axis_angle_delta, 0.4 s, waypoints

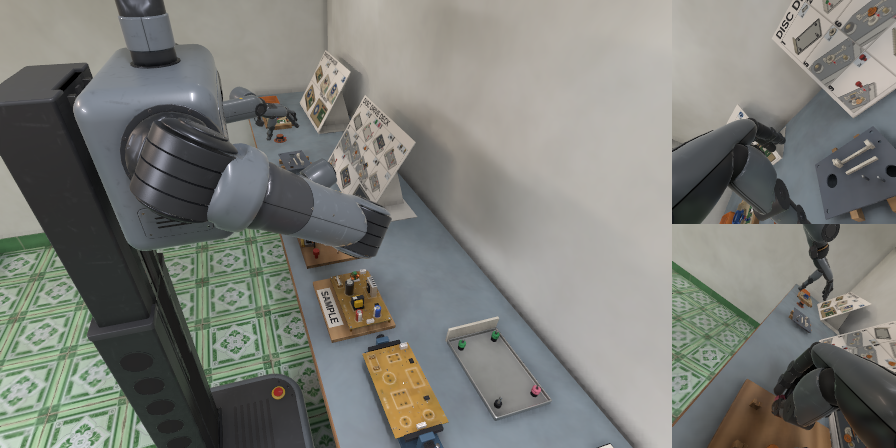R 320 298 58, 0 7 -100, 7 99 7, 5, tips 17 35 124, 24 56 125, 6 57 125, -13 41 59. L 313 752 134, 15 36 -92, -92 -30 -27, 96, tips 17 13 122, 29 -106 123, 6 -107 125, -18 -107 121. Base. Camera 151 -638 714, 21 78 -60, 97 -26 0

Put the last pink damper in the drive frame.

right position: 0.4 -1.3 2.1; rotation: 0.23 -0.50 -0.84 4.3; gripper: 0.0; thumb: 0.1 1.2 -0.4; index: 0.0 -0.5 -0.1; middle: 0.0 -0.6 -0.3; ring: 0.0 0.1 -0.2
left position: 0.0 0.0 0.0; thumb: 0.0 0.0 0.0; index: 0.0 0.0 0.0; middle: 0.0 0.0 0.0; ring: 0.0 0.0 0.0
base: 0.0 0.0 0.0
